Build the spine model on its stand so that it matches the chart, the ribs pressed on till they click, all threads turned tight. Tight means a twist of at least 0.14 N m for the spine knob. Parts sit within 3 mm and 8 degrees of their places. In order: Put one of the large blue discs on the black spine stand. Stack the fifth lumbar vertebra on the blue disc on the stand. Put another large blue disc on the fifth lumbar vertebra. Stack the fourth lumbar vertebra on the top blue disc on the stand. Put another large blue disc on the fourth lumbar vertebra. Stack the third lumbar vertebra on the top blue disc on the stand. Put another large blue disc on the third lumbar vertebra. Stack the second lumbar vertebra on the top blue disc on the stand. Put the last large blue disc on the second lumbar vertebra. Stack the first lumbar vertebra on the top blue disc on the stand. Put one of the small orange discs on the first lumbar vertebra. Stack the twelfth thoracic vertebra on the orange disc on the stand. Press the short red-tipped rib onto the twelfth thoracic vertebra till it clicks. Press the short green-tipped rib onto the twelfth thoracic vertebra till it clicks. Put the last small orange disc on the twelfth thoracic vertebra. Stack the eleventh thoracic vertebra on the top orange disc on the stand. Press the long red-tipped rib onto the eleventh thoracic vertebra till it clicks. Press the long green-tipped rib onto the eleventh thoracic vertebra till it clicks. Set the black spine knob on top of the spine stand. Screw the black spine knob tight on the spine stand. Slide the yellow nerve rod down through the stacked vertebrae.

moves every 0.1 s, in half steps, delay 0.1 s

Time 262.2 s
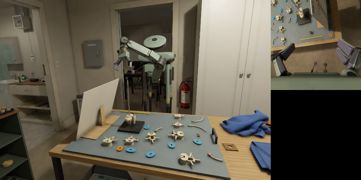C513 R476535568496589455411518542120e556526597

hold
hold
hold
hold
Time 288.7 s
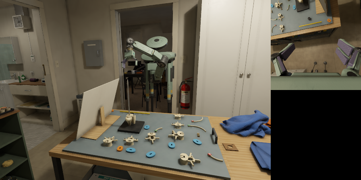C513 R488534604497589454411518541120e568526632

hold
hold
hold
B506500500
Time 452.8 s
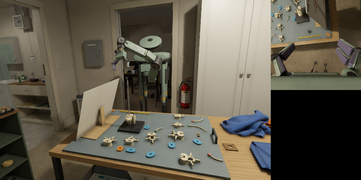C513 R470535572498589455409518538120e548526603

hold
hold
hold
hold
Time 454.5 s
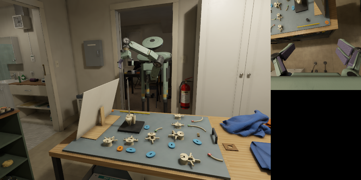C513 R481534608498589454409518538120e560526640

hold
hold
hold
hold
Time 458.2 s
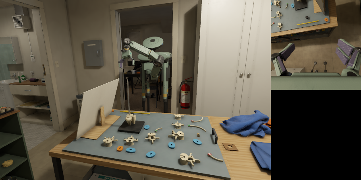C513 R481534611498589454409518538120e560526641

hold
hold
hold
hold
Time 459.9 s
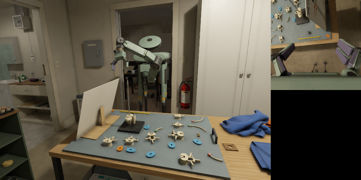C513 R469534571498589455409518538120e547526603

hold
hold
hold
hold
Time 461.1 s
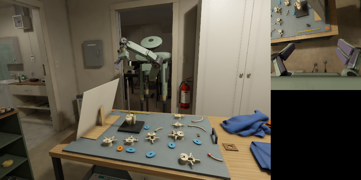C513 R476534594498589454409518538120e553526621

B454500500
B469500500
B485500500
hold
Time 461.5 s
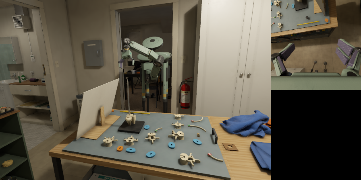C513 R482534611498589454409518538120e560526641

hold
hold
hold
hold
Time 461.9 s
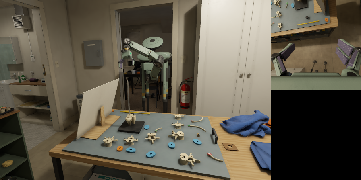C513 R481534610498589454409518538120e560526641

hold
B500500500
B507500500
B520500500
B535499500
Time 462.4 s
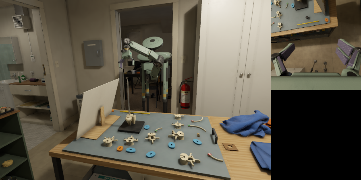C513 R481534610498589454409518538120e559526640

B548499500
B558499500
B559499500
B557499500
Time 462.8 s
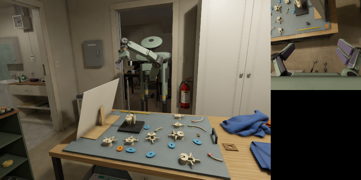C513 R475534590498589454409518538120e552526617

B547500500
B534500500
B517500500
hold
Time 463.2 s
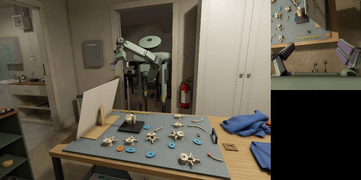C513 R469535572498589455409518538120e547526603

hold
hold
hold
hold
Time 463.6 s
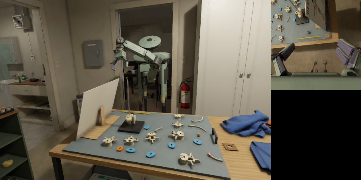C513 R469534573498589454409518538120e547526603

hold
hold
B494500500
B482500500
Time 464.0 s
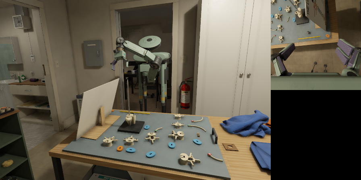C513 R469534573498589454409518538120e547526604

B466500500
B452500500
B443500500
B440500500
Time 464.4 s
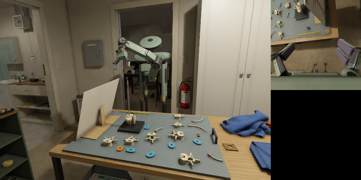C513 R474534589498589455409518538120e553526620

B444500500
B453500501
B465500501
B481500500
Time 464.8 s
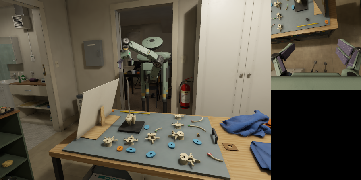C513 R480534608498589454409518538120e558526637

hold
hold
hold
hold
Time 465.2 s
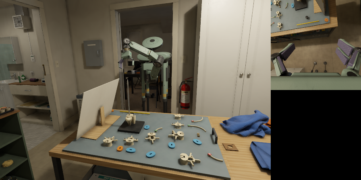C513 R481534610498589454409518538120e559526641

hold
hold
hold
B505500500
B516500500
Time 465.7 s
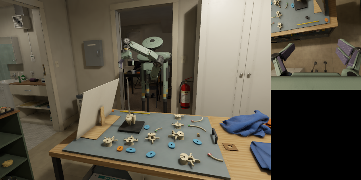C513 R481534610498589454409518538120e559526641

B532500500
B546499500
B556499500
B560499501
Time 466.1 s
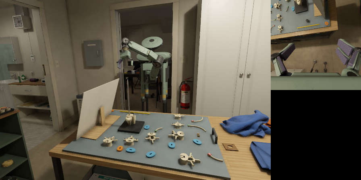C513 R478534600498589454409518538120e556526630

B557500501
B547500500
B535500500
B520500500
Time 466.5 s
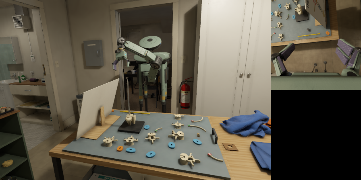C513 R471535577499589455409518538120e549526608

hold
hold
hold
hold
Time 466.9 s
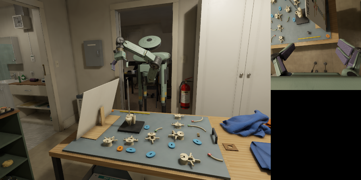C513 R469534572498589454409518538120e547526603

hold
hold
hold
hold
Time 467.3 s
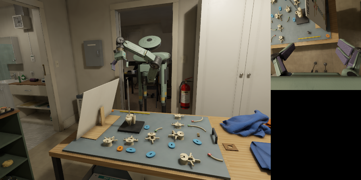C513 R469534572498589454409518538120e547526603

hold
B496500500
B485500500
B469500500
B455500500
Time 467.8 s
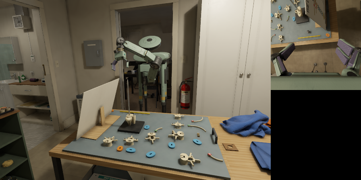C513 R471535577499589455409518538120e549526609

B445500500
B440500500
B443500500
B450500500
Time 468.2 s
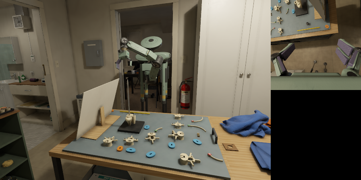C513 R478534600498589454409518538120e556526631

B461500500
B477500500
hold
hold
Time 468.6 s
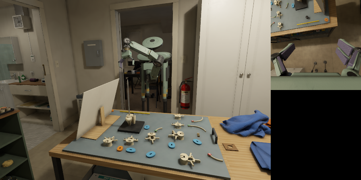C513 R481534612498589454409518538120e559526642

hold
hold
hold
hold
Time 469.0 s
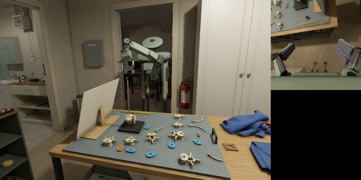C513 R481534610498589454409518538120e559526641

hold
hold
B501500500
B508500500
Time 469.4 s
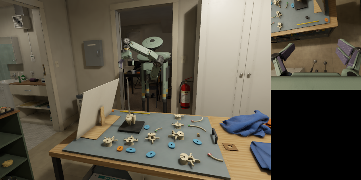C513 R481534610498589454409518538120e559526641

B521500500
B537500500
B550500500
B557499500
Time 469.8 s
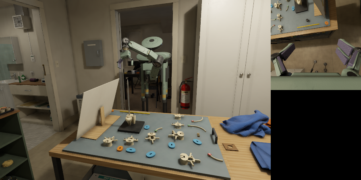C513 R478534601498589454409518538120e557526634

B559499500
B555499499
B545500499
B531500500
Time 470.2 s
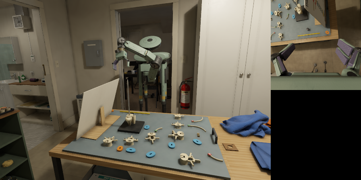C513 R470535576498589455409518538120e548526607

B514500500
hold
hold
hold
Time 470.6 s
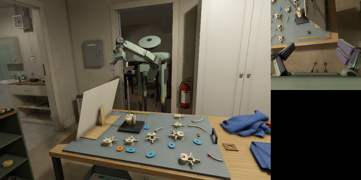C513 R469534574498589454409518538120e547526604

hold
hold
hold
B499500500
B492500500
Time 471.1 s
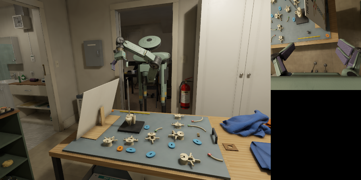C513 R469534573498589454409518538120e547526604

B479500500
B463500500
B450500500
B442500500
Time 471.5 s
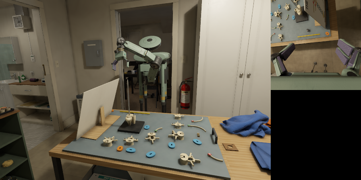C513 R472534583498589455409518538120e551526617

B441500500
B445500500
B455500500
B467500500
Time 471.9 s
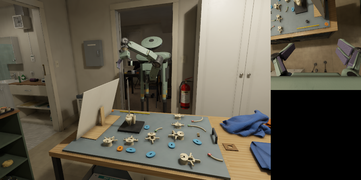C513 R478534604498589454409518538120e556526634

B484500500
hold
hold
hold
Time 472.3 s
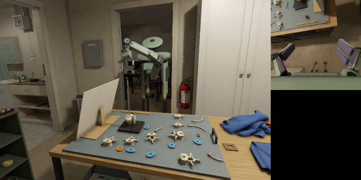C513 R481534612498589454409518538120e559526642

hold
hold
hold
B500500500
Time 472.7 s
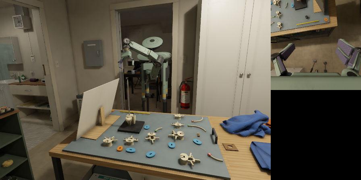C513 R481534611498589454409518538120e559526642

B507500500
B520500500
B535500500
B549500500
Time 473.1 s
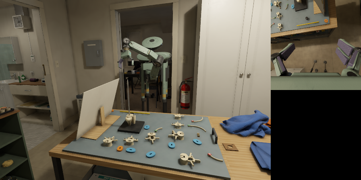C513 R479534605498589454409518538120e557526635

B557500500
B559499500
B556499500
B547500500
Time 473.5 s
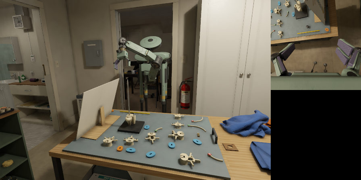C513 R471534582498589454409518538120e549526613

B534500500
B517500500
hold
hold
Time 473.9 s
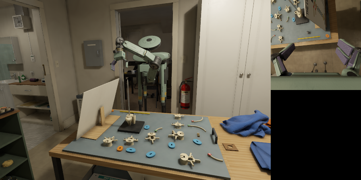C513 R468534573498589455409518538120e547526604

hold
hold
hold
hold
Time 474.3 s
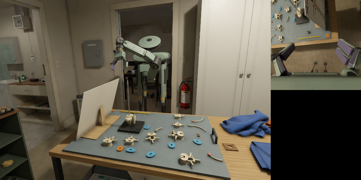C513 R469534573498589454409518538120e547526604

hold
B494500500
B482500500
B466500500
B452500500
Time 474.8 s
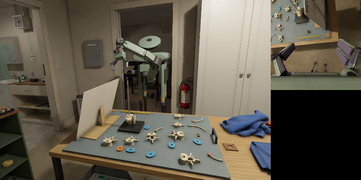C513 R470535577498589455409518538120e549526611

B444500500
B441500500
B443500500
B451500500
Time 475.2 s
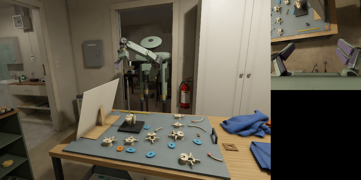C513 R477534599498589454409518538120e556526633

B464500500
B480500500
hold
hold
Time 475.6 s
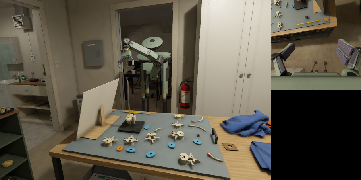C513 R481534613498589454409518538120e559526643

hold
hold
hold
hold
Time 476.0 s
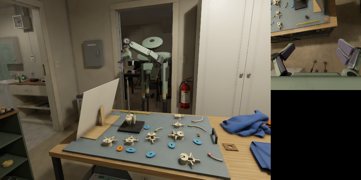C513 R481534612498589454409518538120e559526643

hold
B504500500
B515500500
B531500500
B545500500
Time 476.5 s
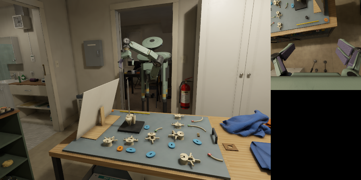C513 R480533609498589454409518538120e557526637

B556500500
B559500500
B558499500
B549499500
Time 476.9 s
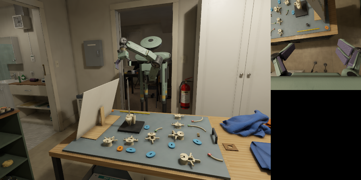C513 R473534586498589454409518538120e550526615

B539500500
B522500500
hold
hold
